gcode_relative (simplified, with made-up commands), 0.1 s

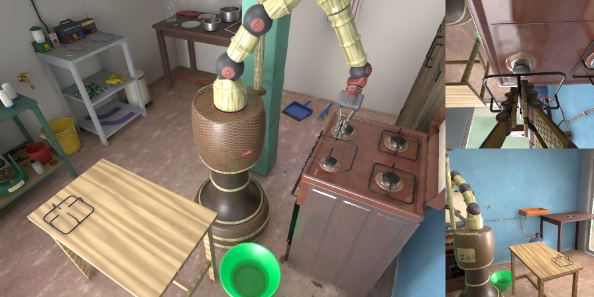R 434 315 918, 37 -54 -75, 83 56 0, 5. Base. Camera 1055 -500 1658, -69 30 -66, 44 90 -4

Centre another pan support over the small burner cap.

G91 G1 X-1.2 Y6.0 Z-3.1 A-0.2 B-0.1 C-0.6 S0.0
